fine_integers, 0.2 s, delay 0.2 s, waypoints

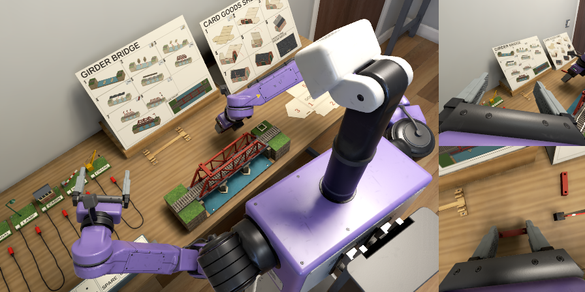R 553 -39 52, 47 2 -88, 4 -100 0, 57. L 428 383 282, 90 -43 -9, -43 -83 -36, 94. Base. Camera -117 315 964, 53 -25 -81, -53 -84 -9
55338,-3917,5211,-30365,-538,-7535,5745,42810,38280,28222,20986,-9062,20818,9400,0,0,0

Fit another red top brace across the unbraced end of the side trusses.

54031,-3600,10128,-29022,-5822,-7150,4522,42798,38259,28234,20992,-9065,20818,9400,-3,0,-7
